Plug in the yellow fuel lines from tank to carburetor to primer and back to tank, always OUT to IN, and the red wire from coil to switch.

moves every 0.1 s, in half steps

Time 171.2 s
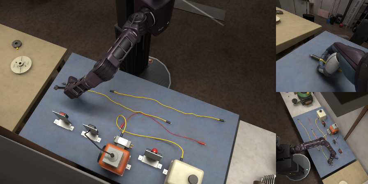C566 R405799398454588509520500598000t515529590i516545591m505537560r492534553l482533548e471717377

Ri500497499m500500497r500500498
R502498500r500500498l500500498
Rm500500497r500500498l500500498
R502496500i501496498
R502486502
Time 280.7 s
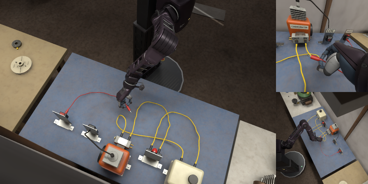C566 R493772352520590461410501455000t515529591i516545592m505537557r491535550l482534546e535676384

R449502489502538502500e502514492
R449508489502536502500e499522488
R447514489502536502500e499528484
R447516489502538502500
R449516491500538502500
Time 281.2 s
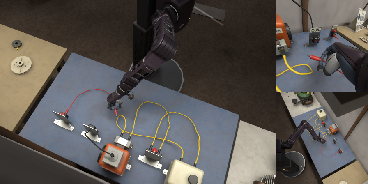C566 R478775349505591458401501489000t515529591i516545592m505537557r491535550l482534546e535681381

R449516491500536502500
R449516489502536502500
R449516489502536500500
R451514489502536500500
R455512493502532500500
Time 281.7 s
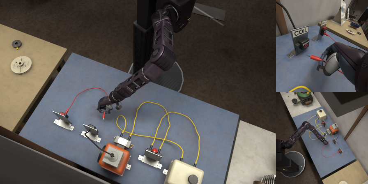C566 R463780346491591460403500523000t515529591i516545592m505537557r491535550l482534546e535693376

R466510494502526500500
R474508496500520500500
R482504497500514502500
R490502499
hold
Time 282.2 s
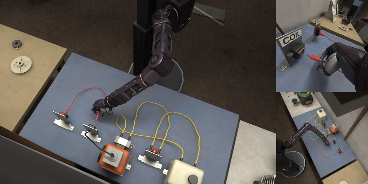C566 R456782344484592463408500539000t515529591i516545592m505537557r491535550l482534546e534701374

hold
hold
R502502500496504502500
R500508498490508503500
R500510494488510505500
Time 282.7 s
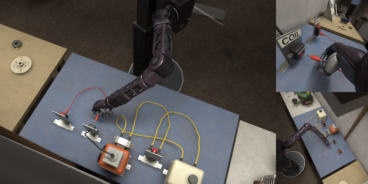C566 R456783344482590461409500541000t515529591i516545592m505537557r491535550l482534546e535703374

R497510490488510505500
R497508486
R495504488
R498500494498500500500
hold
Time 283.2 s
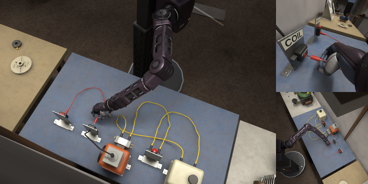C566 R455785341479588457411500545000t515529591i516545592m505537557r491535550l482534546e535708373

hold
R500498498
R500500496
R500500498
R500498498
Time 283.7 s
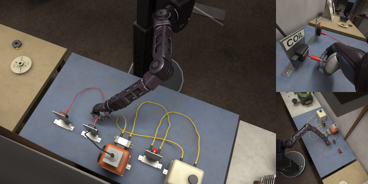C566 R455785340479587457411500545000t515529591i516545592m505537557r491535550l482534546e535708373

R498498496
R498500496
R500500496
R500498496
hold
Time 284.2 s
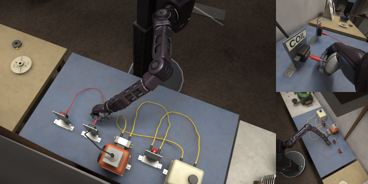C566 R454785339479588457411501545000t515529591i516545592m505537557r491535550l482534546e535709373

hold
hold
R500500496t501506498i501494497
R500500492t501507497i501493496m500500498r500500498l500501498
R499498490t501508496i501492495
R499498490t502510495i502491494m500500498
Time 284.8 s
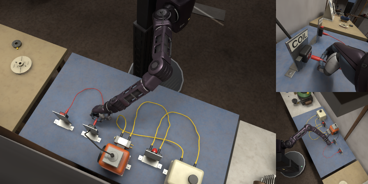C566 R454785337478587457411500545000t514530590i516545592m505537556r491535549l482534545e534710373

R499498490t502511495i502490494m500501498r500501498l500501498
R499498488t502512494i502488492
R497500484t503513494i503487492
R497500480t503513493i503486491m500500499
R499498480
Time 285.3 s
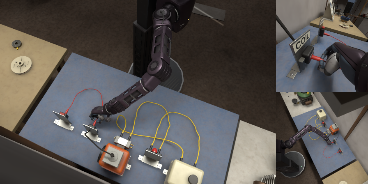C566 R453785336478588457411500546000t513531590i516545592m505538553r492536547l481535543e533712373

R499498480
R499498480
hold
hold
R501498486
R502498494
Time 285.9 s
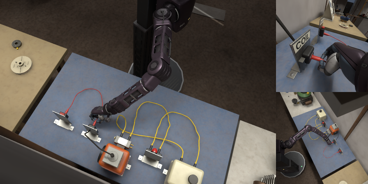C566 R453785336478588457411500546000t513531590i516545592m505538553r492536547l481535543e533712373

R502498502
R502498506
R502498506
Ri503487491
R502496504t502509495i502492494m500500502r500500501l500500501
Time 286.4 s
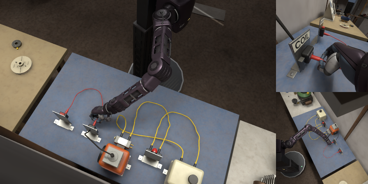C566 R453785336478587456411500545000t514531590i516545592m505538553r492536547l481535543e534711373

Rt501500499i500502498m500499503r500499503l501498504
Rt500494501i499509500m500499508r500498507l501497505
Rt500494501i499510500m500499505l501498505
R500498504t500494501i499509501
Rt500497500i500503500m500500503l500500502
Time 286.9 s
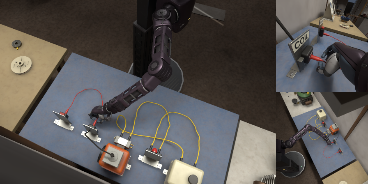C566 R453785336478587457411500545006t515526591i515553592m505536559r492534553l482533548e534710373

Rt500499500r500500502
R502496502i500499500l500500501
R502478508
R507458516
R516446533
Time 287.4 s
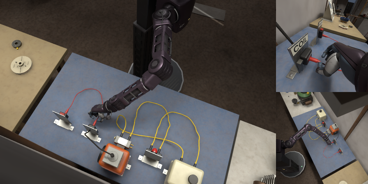C566 R454781338479588457411500545009t515524591i515555592m506536562r492534556l482533550e534706374

R523438551t499495500i499506500
R526434563t498484502i498517503
R526432565t498481507i498520507
R526432563t499484506i499515506
R523434557i500507503
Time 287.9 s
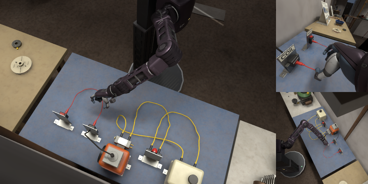C566 R460763353479587456411501545035t513507596i512574598m506536562r492534556l482533550e541684380

R521444547
R516452539
R512462529
R509474521
R507488512
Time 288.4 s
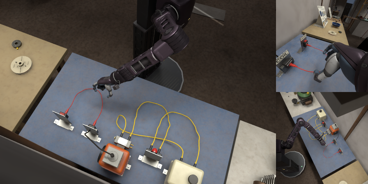C566 R464752363479587456411501545040t513503597i513576598m506536562r492534556l482533550e545672387

R502496504
hold
hold
hold
R502498502
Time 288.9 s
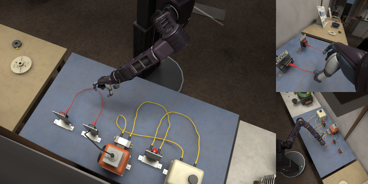C566 R464751363478587457411500545040t513503597i513576598m506536562r492534556l482533550e545672387

hold
hold
hold
hold
hold
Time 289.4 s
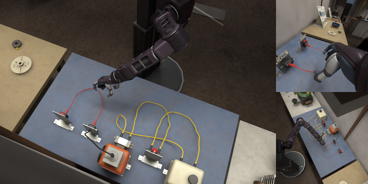C566 R464751363478587457411500545040t513503597i513576598m506536562r492534556l482533550e546672387

done
